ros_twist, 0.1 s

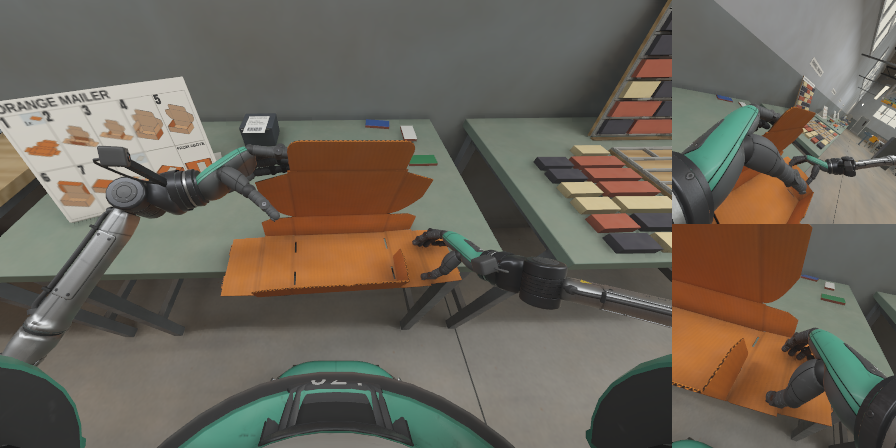R 374 -208 863, 10 51 -86, 99 1 12, 71, tips 16 5 125, 21 91 126, 4 91 126, -13 91 122, -28 93 108. L 390 81 1088, -26 -94 -24, -91 32 -27, 96, tips 15 12 123, 21 -106 124, 4 -106 125, -13 -107 122, -28 -104 102. Base. Head 0 48. Camera 110 1 1340, 61 0 -79, 0 -100 0

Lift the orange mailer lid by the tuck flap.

right_twist: {linear: {x: 0.000, y: 0.000, z: 0.000}, angular: {x: 0.00, y: 0.00, z: 0.00}}
right_gripper: {position: 0.072}
right_thumb: {thumb_x: 0.002, thumb_y: -0.010, thumb_z: 0.007}
right_index: {index_x: 0.000, index_y: 0.000, index_z: 0.000}
right_middle: {middle_x: 0.000, middle_y: 0.000, middle_z: 0.000}
right_ring: {ring_x: 0.000, ring_y: 0.000, ring_z: 0.000}
right_little: {little_x: 0.000, little_y: 0.000, little_z: 0.000}
left_twist: {linear: {x: -0.186, y: 0.005, z: -0.081}, angular: {x: 0.00, y: -0.53, z: -0.14}}
left_gripper: {position: 0.096}
left_thumb: {thumb_x: 0.000, thumb_y: 0.000, thumb_z: 0.000}
left_index: {index_x: 0.000, index_y: 0.000, index_z: 0.000}
left_middle: {middle_x: 0.000, middle_y: 0.000, middle_z: 0.000}
left_ring: {ring_x: 0.000, ring_y: 0.000, ring_z: 0.000}
left_little: {little_x: 0.000, little_y: 0.000, little_z: 0.000}
cmd_vel: {linear: {x: 0.000, y: 0.000}, angular: {z: 0.00}}
head: {pan: 0.00, tilt: 0.00}
